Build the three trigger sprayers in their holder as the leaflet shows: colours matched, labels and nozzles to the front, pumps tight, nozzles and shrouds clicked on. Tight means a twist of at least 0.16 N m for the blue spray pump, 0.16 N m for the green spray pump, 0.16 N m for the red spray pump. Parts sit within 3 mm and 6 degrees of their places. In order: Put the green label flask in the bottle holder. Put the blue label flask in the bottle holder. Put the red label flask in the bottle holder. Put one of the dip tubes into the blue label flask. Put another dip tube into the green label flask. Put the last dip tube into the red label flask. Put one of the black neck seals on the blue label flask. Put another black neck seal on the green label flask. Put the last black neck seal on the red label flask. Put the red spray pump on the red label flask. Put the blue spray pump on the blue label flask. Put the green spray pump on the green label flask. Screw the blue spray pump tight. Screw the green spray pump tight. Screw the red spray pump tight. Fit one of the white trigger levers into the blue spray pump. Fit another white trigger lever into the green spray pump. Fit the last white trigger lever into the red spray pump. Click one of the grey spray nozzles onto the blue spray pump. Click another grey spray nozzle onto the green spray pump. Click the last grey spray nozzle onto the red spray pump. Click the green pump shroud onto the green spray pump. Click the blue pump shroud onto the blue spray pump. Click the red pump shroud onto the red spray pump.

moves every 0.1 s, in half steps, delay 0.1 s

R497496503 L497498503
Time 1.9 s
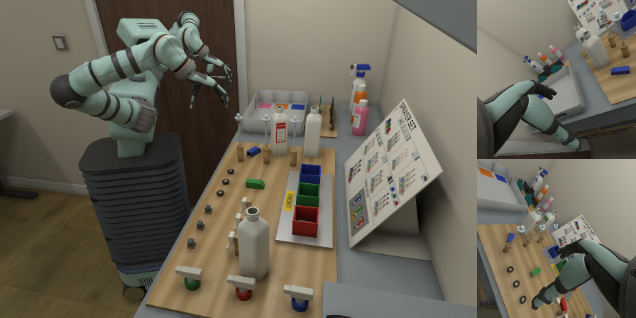C532 R475588473500600500599500514081t513490603i518589604m503590605e383566456 L476600567500600500401500486080t513510603i518411604m503410605e441550638

R496492501 L496492501e496492498
R494480500e499484496 L496480501e483474494
R493466501500500497500e497470494 L493466501500500497500e475456494
R491456503e499458493 L491454503e473446492
R493446501e503450492 L493446501e473444492
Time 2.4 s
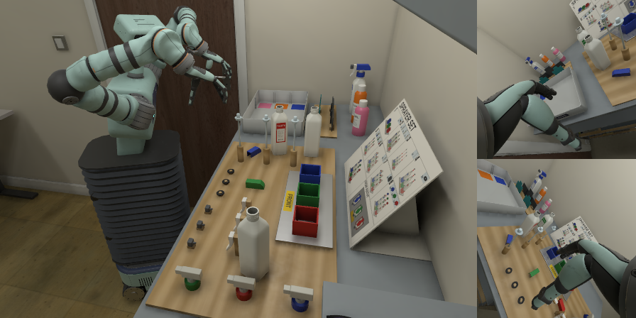C532 R474582473501600500599499514081t513490603i518589604m503590605e382560455 L475593567501600500401501486080t513510603i518411604m503410605e435541637

R496446501e506452492 L496448501e478448491
R500454503e504456490 L500456503e483454494
R501460504e504458490 L501460501e486456494
R500460503e502458490 L500460503e486458494
R499458501e502458493 L497458503e487458495
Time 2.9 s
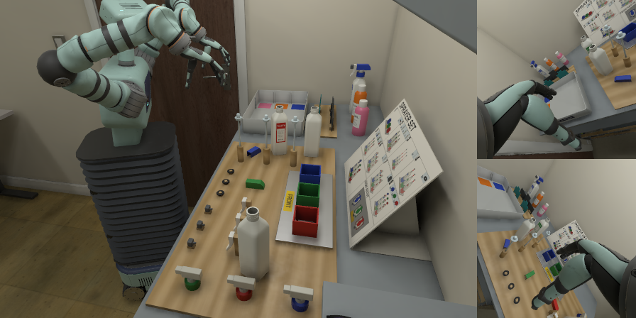C532 R474569473501600500599499514081t513490603i518589604m503590605e383547453 L475581567501600500401501486080t513510603i518411604m503410605e430528635

R496456501e502458493 L497458503e489460494
R497458503e503460492 L497460503e490460496
R500460503e506460492 L499460501e492460494
R500460503e504460493 L500460503e492460494
R499460501e504460493 L500462503e492460494
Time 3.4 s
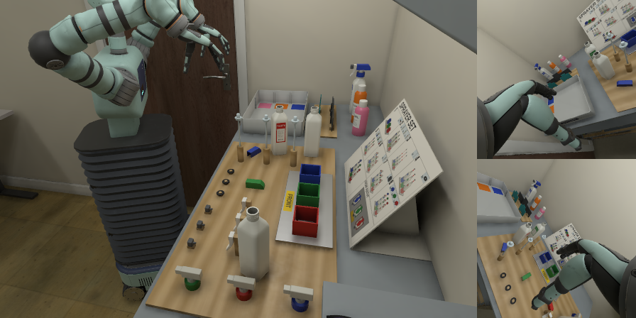C532 R474559473501600501599499515081t513490603i518589604m503590605e383538451 L475571567501600500401501485080t513510603i518411604m503410605e427518634

R500460503e504460493 L500462503e492460494
R500466503500500500500e504460493 L500466503499500501500e494460494
R500478503e503466494 L500478503e497468494
hold
hold
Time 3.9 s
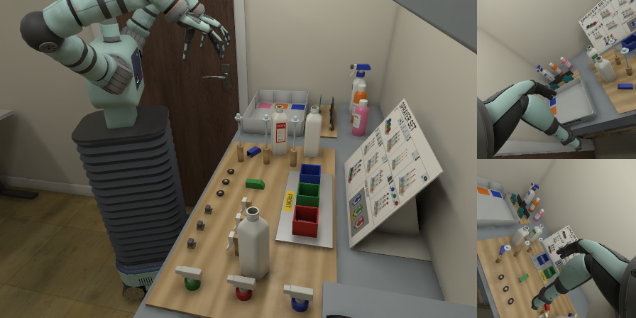C532 R475552473500600501599500514081t513490603i518589604m503590605e384527450 L476563567500600500401500486080t513510603i518411604m503410605e425507633

hold
hold
hold
hold
B501495497
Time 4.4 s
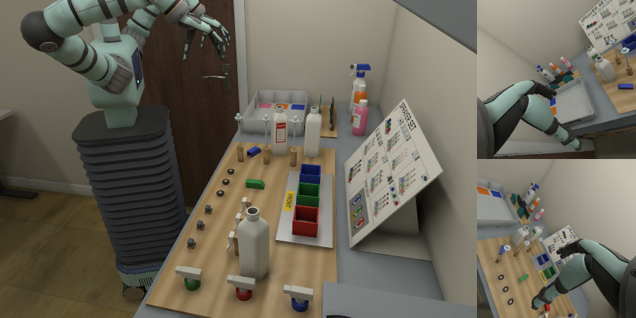C532 R475552473500600501599500514081t513490603i518589604m503590605e384527450 L476564567500600500401500486080t513510603i518411604m503410605e425507633

B503487493
B505479489
B506471484
R502502487501500501500 B508462479
B510455475
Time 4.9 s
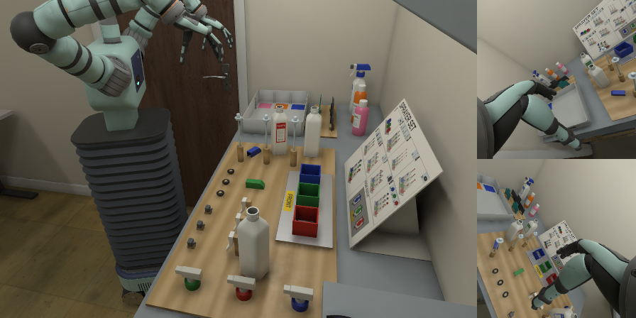C532 R475552456500600500600500509081t513490603i518589604m503590605e383527436 L481563550500600499400500491080t513510603i518411604m503410605e433507617

B511449472
R497496497 B511443470
B512439467
B513437465
B513436465
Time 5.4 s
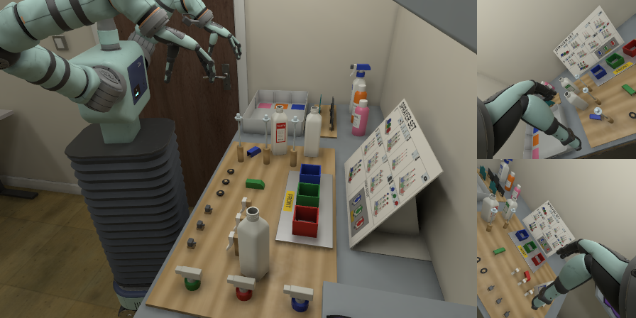C532 R471552413500600501600500497081t513490603i518589604m503590605e377527406 L488563506500600500400500503080t513510603i518411604m503410605e449507579

B513435465
B512436465
B512438466
B512441469
B511446471
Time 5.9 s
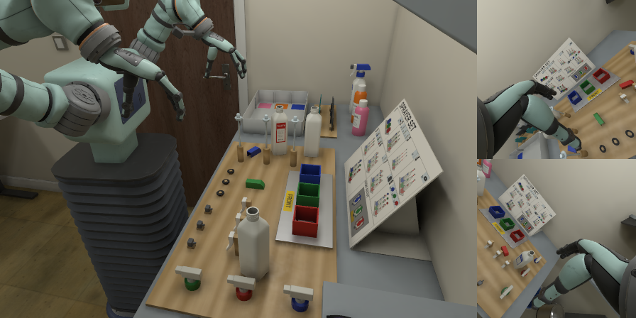C532 R461552372500600501599500485081t513490603i518589604m503590605e368527379 L489563461500600500401500515080t513510603i518411604m503410605e458507544

B510452474
B509459478
B507466482
B505475486
B504483490
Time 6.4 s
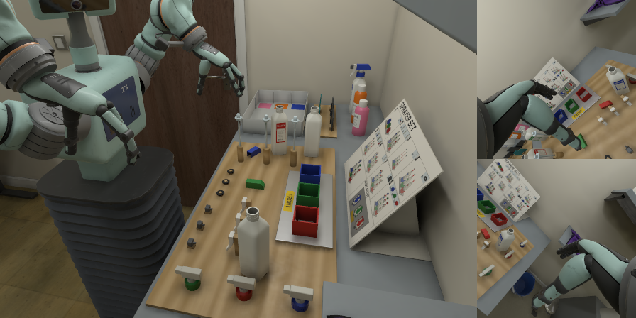C532 R451552341500600501597500476081t513490603i518589604m503590605e358526354 L487563428500600500403500524080t513510603i518411604m503410605e465507510

B502492495
hold
hold
hold
hold
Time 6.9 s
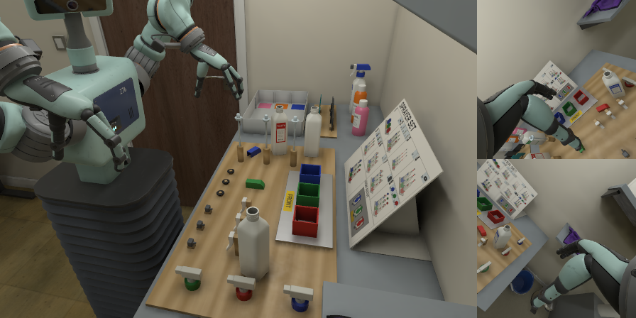C532 R450551340500600500597500476081t513490603i518589604m503590605e357527352 L487563426500600500403500524080t513510603i518411604m503410605e465507506

hold
hold
hold
Ri501500500m501500500
Ri502500500
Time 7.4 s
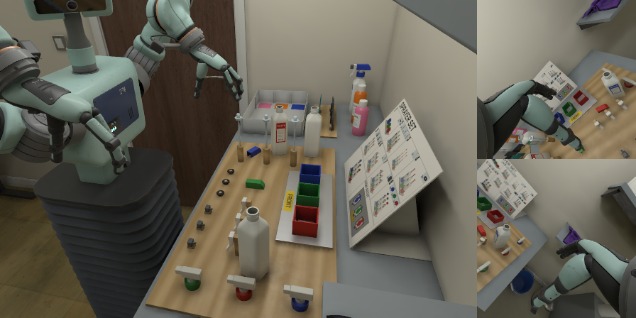C532 R450552339500600501597500476081t513490603i518589604m503590605e357527352 L487563425500600500403500524080t513510603i518411604m503410605e465507506

Rm502500500
hold
hold
hold
hold
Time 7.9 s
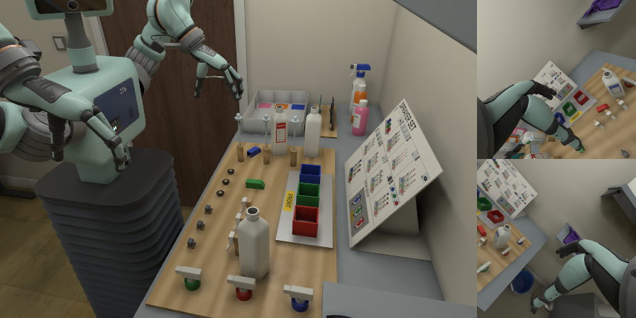C532 R450552339500600501597500476081t513490603i520589604m505590605e357527352 L487563425500600500403500524080t513510603i518411604m503410605e465507506

hold
R503504509497494503500
R515520513496484507500
R529538519491474511500
R540556528487462512500e552540448
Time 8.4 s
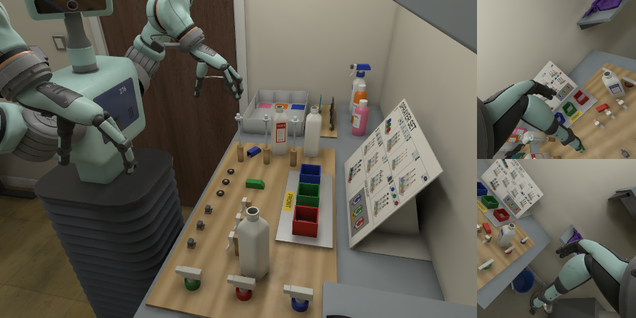C532 R453557341495600497599504487081t513490603i520589604m506590605e362529348 L487563426500600500403500524080t513510603i518411604m503410605e465507506

R547570535484452512500
R550578541484446510500
R548578548484442504500
R547574549484442498500e576610450
R544568549487446493500e575626459
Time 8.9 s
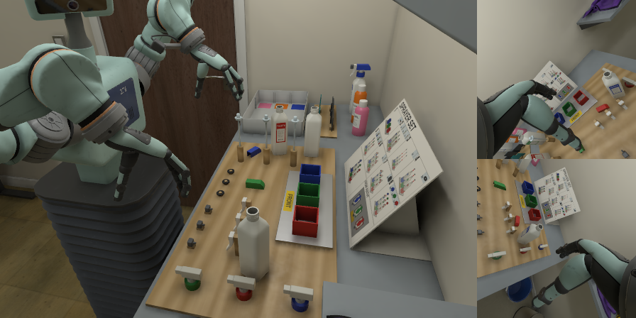C532 R467578351495597478592513536081t513490603i520589604m506590605e381552332 L487563425500600500403500524080t513510603i518411604m503410605e465507506

R537562542492454486500e561630475
R530552535493464481500e547628491
R523542527495474483500e538620502
R516532520496480484500e531602512
R512524513499488487500e518578513
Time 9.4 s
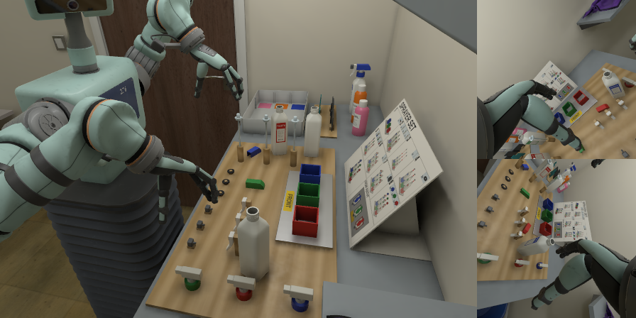C532 R476592359515595474578504562081t513490603i520589604m506590605e393579329 L487563425500600500403500524080t513510603i518411604m503410605e465507506

R507514507499494490500e511554512
R501506504e507530507
hold
hold
hold
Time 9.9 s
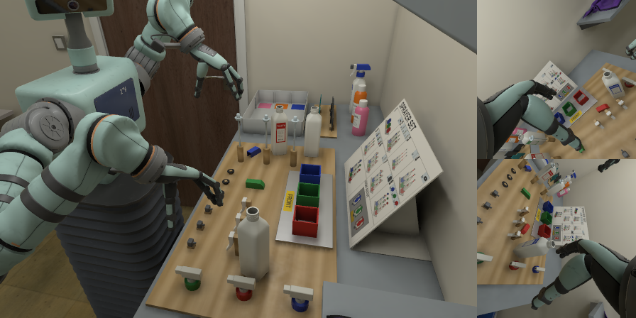C532 R478595360522594474576500565081t513490603i520589604m506590605e396592331 L487563425500600500403500524080t513510603i518411604m503410605e465507506

hold
R498496504
R497494506
hold
hold
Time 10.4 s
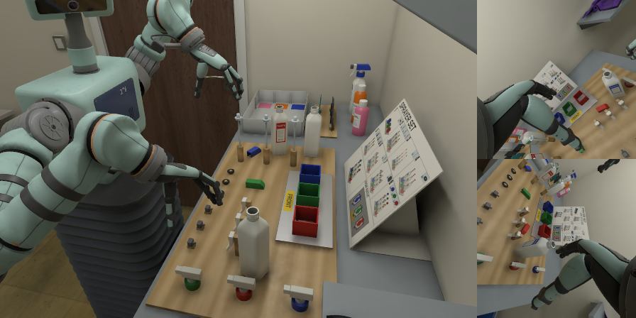C532 R478595360522594474576500565081t513490603i520589604m506590605e396591331 L487563425500600500403500524080t513510603i518411604m503410605e465507506

hold
hold
Li501500500
Lm501500500
Li502500500m502500500
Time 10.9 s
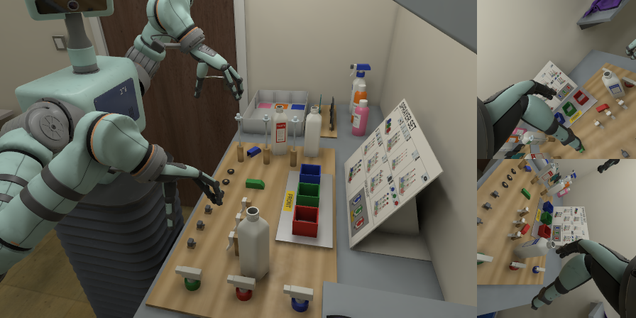C532 R478595360522594474576500565081t513490603i520589604m506590605e395591331 L487563425500600500403500524080t513510603i518411604m504410605e465507506

hold
hold
hold
hold
hold
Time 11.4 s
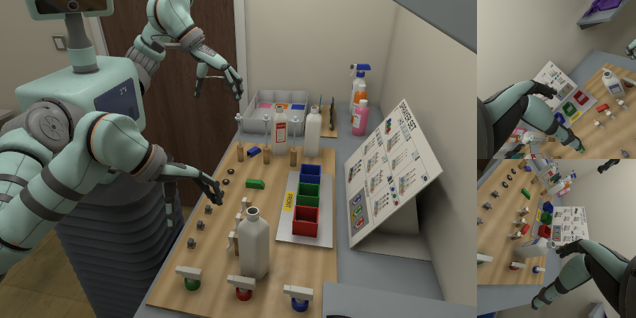C532 R478595360522594474576500565081t513490603i520589604m506590605e395591331 L487563425500600500403500524080t513510603i520411604m505410605e465507506

L500496503500502500500
L506492500499508501500
L514486495497516506500e532526511
L528480495496522507500e549544517
R500496503 L550474500493528507500e560558528
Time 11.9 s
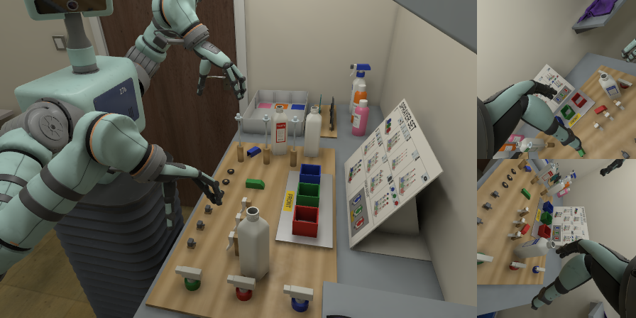C532 R477595360522594474576500565081t513490603i520589604m506590605e396591331 L489561424497600499406498533080t513510603i520411604m505410605e468510508

L575470512490532504500e567574538
L602470535487532501500e569590550
L630478564486528500500e565606562
L653494600487520495500e555614569
L666518637490512493500e540618577
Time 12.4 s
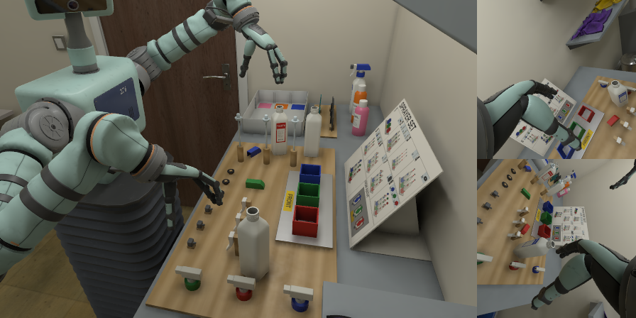C532 R478595360522594474576500565081t513490603i520589604m506590605e395591331 L521555436494599489419501559080t513510603i520411604m505410605e488538523

L667544670496506490500e528618579
L652570698502500490500e511614581
L626586711507496493500e495602579
R497496503 L595592708511494495500e487588568
L565588690516492496500e480570557
